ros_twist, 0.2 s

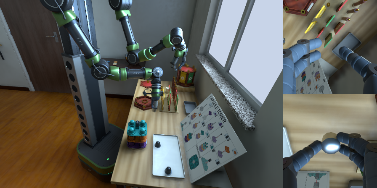R 477 53 119, 0 0 -100, -55 84 0, 24, tips 0 -21 145, 12 19 147, -12 21 147. L 514 293 341, -9 5 -99, 49 87 0, 28, tips 0 24 146, 12 -22 147, -12 -22 146. Base. Camera 809 -675 722, -44 73 -53, 85 53 3

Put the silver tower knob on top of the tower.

right_twist: {linear: {x: 0.001, y: 0.004, z: 0.089}, angular: {x: 0.00, y: 0.00, z: 0.00}}
right_gripper: {position: 0.009}
right_thumb: {thumb_x: 0.000, thumb_y: 0.000, thumb_z: 0.000}
right_index: {index_x: 0.000, index_y: 0.000, index_z: 0.000}
right_middle: {middle_x: 0.000, middle_y: 0.000, middle_z: 0.000}
left_twist: {linear: {x: 0.001, y: 0.003, z: 0.088}, angular: {x: 0.00, y: 0.00, z: 0.00}}
left_gripper: {position: 0.029}
left_thumb: {thumb_x: 0.000, thumb_y: 0.000, thumb_z: 0.000}
left_index: {index_x: 0.000, index_y: 0.000, index_z: 0.000}
left_middle: {middle_x: 0.000, middle_y: 0.000, middle_z: 0.000}
cmd_vel: {linear: {x: 0.000, y: 0.000}, angular: {z: 0.00}}
